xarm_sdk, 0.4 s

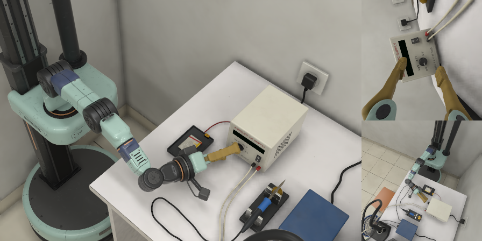R 543 155 61, 34 93 -14, -47 4 -88, 67. Camera 874 -461 1050, -39 49 -78, 75 66 4
arm.set_servo_cartesian([542.6, 154.8, 61.3, -99.1, 26.9, -24.1])
arm.set_gripper_position(567)

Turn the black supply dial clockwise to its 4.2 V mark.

arm.set_servo_cartesian([551.7, 177.8, 54.1, -99.1, 26.8, -24.2])
arm.set_gripper_position(306)
